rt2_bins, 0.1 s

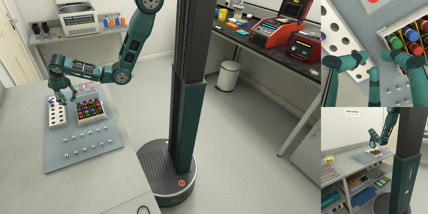R 519 -57 99, -1 0 -100, -65 76 1, 25, tips 0 -21 153, 19 11 153, -18 10 152. Base. Camera 238 793 705, -19 -73 -65, -97 25 0

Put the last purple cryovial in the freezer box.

0 145 117 128 128 128 128 212 128 128 128 128 128 128 128 128 128 128 128 128
